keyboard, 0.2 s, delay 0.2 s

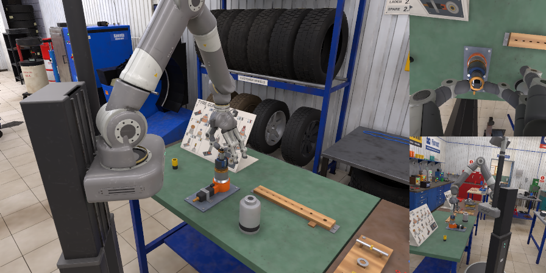R 61 553 1107, 0 100 -1, 73 -1 -69, 24, tips 0 -26 158, 30 94 176, 0 21 160, -30 95 176. Base. Camera 752, -1 40 91, 100 2 0

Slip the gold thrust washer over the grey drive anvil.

> f3 x15
